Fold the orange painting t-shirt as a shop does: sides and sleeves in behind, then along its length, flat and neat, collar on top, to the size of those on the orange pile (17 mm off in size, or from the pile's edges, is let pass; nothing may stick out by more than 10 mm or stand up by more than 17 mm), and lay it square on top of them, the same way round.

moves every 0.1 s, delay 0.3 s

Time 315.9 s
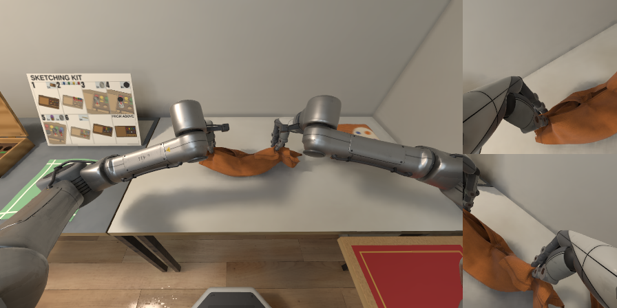C545 R540609372493600500481499598000t517541635i526555636m507558636r489552630e627571305 L482610369510600501506500400001t516462635i525446636m507444635r489448631e400592315 E500546

R494487502500500491500t502520493 L503488501t502480493
R495485502500500491500t502520493 L502487502t502480493
R495484502500500491500t502520493e486482516 L502486502t502480493
R496484503500500493500t502520493e488484513 L501485502t502480493
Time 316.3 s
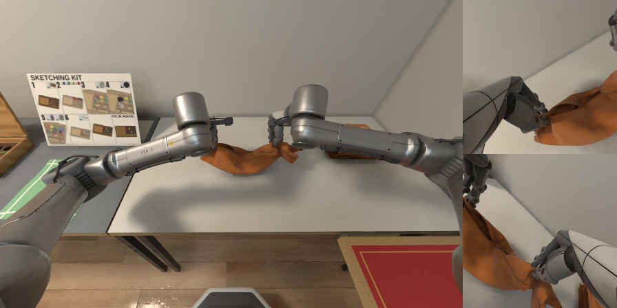C545 R538604373507600500480502598000t517541635i526555636m507558636r489552630e621567312 L484605370510600501506500400001t516462635i525446636m507444635r489448631e403590318 E500546

R497483503500500496500t502520493 L500484502t502480493
R499484502500500498500t502520493 L500484502t502480493
R500485502t502520493 L500486502t502480493
R500487502t502520493 L500488501t502480493e498488505
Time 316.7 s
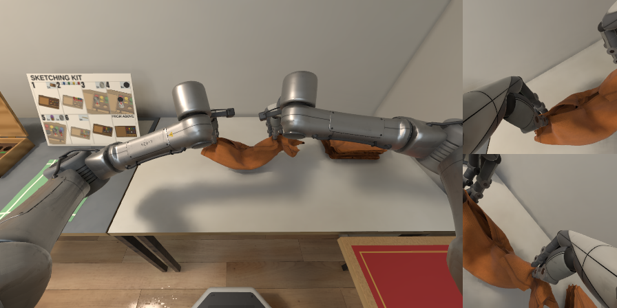C545 R537597375516599500481504598000t517541635i526555636m507558636r489552630e616561317 L485599372510599501506500400001t516462635i525446636m507444635r489448631e404587320 E500546

R500489502t502520493 L499490501t502480493e495486504
R500492501t502520493 L499493500t502480493e495488503
R500495499t502520493 L499495500500500499500t502480493e495489502
R500497499t502520493 Lt502480493e496493501
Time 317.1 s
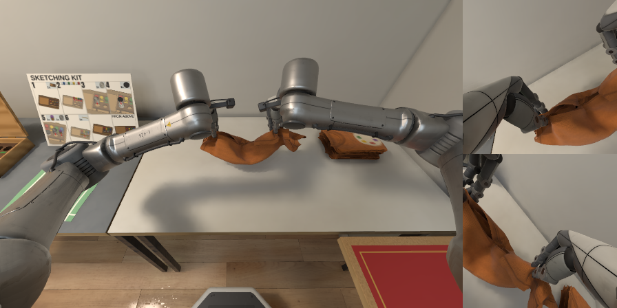C545 R537592376517599500481504598000t517541635i526555636m507558636r489552630e615557318 L485594373510600501506500400001t516462635i525446636m507444635r489448631e404582322 E500546

Rt502520493 Lt502480493
Rt502520493 Lt502480493
Rt502520493 Lt502480493
Rt502520493 Lt502480493
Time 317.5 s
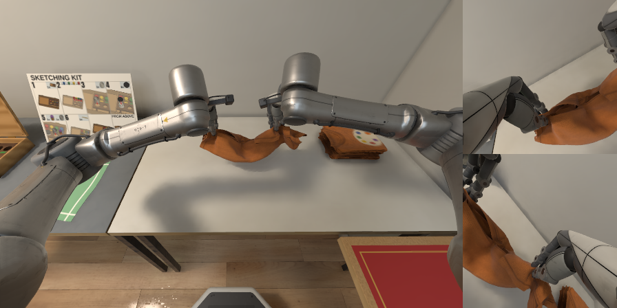C545 R537590376517599500481504598000t517541635i526555636m507558636r489552630e615556319 L485593373511599500506500400001t516462635i525446636m507444635r489448631e402578323 E500546

Rt502520493 Lt502480493
Rt502520493 Lt502480493
Rt502520493 Lt502480493
R499499499t502520493 Lt502480493
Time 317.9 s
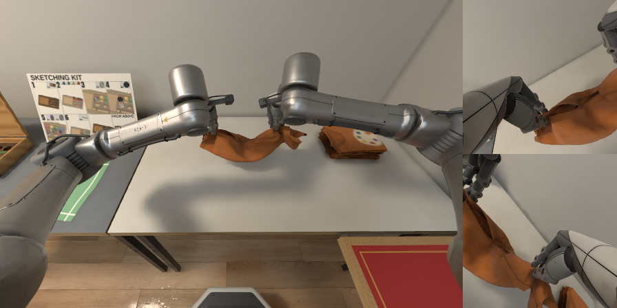C545 R537590376517599500481504598000t517541635i526555636m507558636r489552630e615556319 L485593373511599500506500400001t516462635i525446636m507444635r489448631e402578323 E500546

R498499501500499500500t502520493 L499499499500499500500t502480493
R497499503500498500500t502520493 L498499499500498500500t502480493
R496499505501496500500t502520493 L496499500500497500500t502480493
R494499509501495500500t502520493 L495499500500495500500t502480493
R493499512500494500500t502520493 L493499500500493500500t502480493e498494501
R490499514500492500500t502520493 L492499500500492500500t502480493e495488502
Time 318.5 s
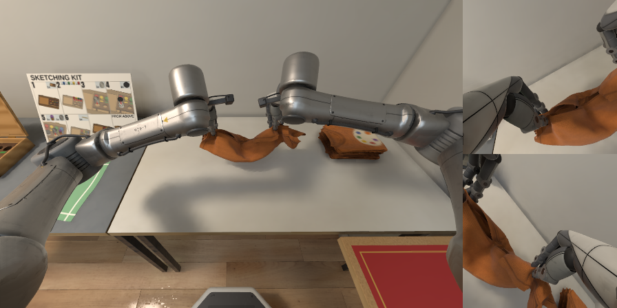C545 R536590378517599501478503597000t517541635i526555636m507558636r489552630e615557319 L484593373511599501508500400001t516462635i525446636m507444635r489448631e402578323 E500546

R488499516501490500500t502520493 L492499501500491500500t502480493e495484503
R488499518501490500500t502520493 L491499501500490500500t502480493e495482503
R488499518501490501500t502520493 L491498500500490500500t502480493e495480503
R487499518501490501500t502520493 L492499500500490500500t502480493e496481503
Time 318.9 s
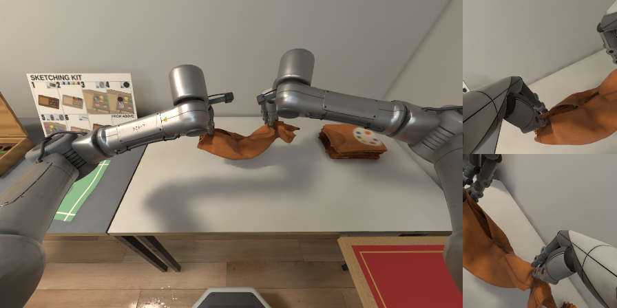C545 R532590385517598503466503594000t517541635i526555636m507558636r489552630e611556321 L481593374510599502520500402001t516462635i525446636m507444636r489448631e400574324 E500546

R486499518501490501500t502520493 L493499501500490500500t502480493e497481503
R486499518501489501500t502520493 L492499501500490501500t502480493e497481503
R486499517501490501500t502520493 L493499501500490501500t502480493e498482503
R486499517501490500500t502520493 L494499501500491500500t502480494e499480503
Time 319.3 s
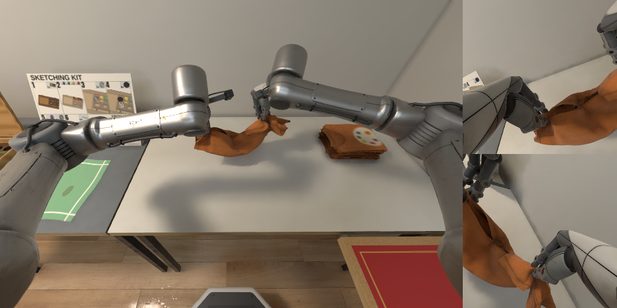C545 R526591393516599506452503588000t517541635i526555636m507557636r489552630e606556324 L477594375510599504535500406001t516462635i525446636m507444636r489448631e398566325 E500546

R485499517501490500500t502520493 L494498502500490500500t502480494e500481503
R485499516501490501500t502520493 L494498501500491500500t502481494e502484503
R487499514501491501500t502520493 L495498501500492500500t502481493e501487502
R490499511501493501500t502520493 L496499501500493500500t502481493e502490502
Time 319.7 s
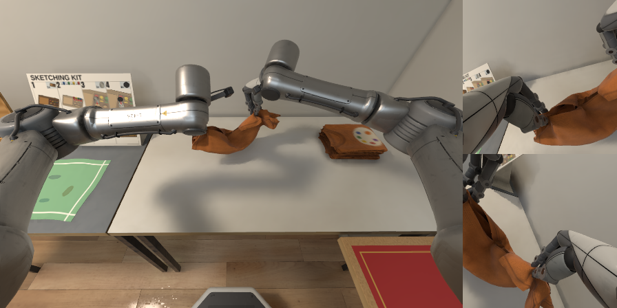C545 R520591402515598508439503579000t517541635i526555636m507557636r489552630e600555328 L474593376509599505549500413001t517461635i525445636m507443636r489448631e398557326 E500546

R492499509501495500500t502520493 L497499501500494500500t502481493e503493502
R494499506501496500500t502520493 L498498501500496500500t502481493e503492502
R496499503501497500500t502520493 L499499500500498500500t502481493e501491501
R498499501t502520493 L499499499500499500500t502481493e501493501
